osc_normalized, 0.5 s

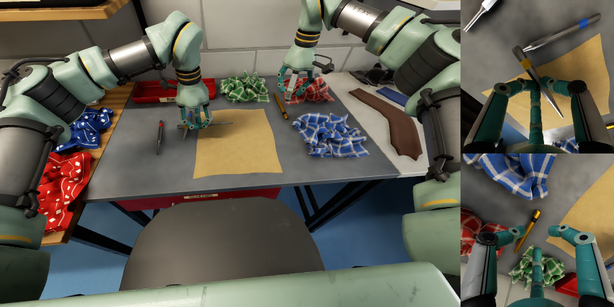R 608 -253 881, 0 0 -100, -3 100 0, 43, tips 0 -30 146, 25 15 146, -26 15 146. L 522 61 839, 0 0 -100, 100 2 0, 7, tips 0 15 145, 6 -8 142, -6 -8 142. Base. Head -5 51. Camera 102 -7 1211, 62 -5 -78, -8 -100 0

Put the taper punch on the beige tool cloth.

[0.188, -0.001, -0.163, 0.000, 0.000, 0.000, 0.45, 0.000, 0.008, 0.000, -0.007, -0.008, -0.002, 0.007, -0.008, -0.002, -0.243, -0.306, -0.060, 0.007, -0.005, -0.022, 1.00, 0.000, 0.000, 0.000, 0.000, 0.000, 0.000, 0.000, 0.000, 0.000, 0.000, 0.000, 0.000, 0.000, 0.000]
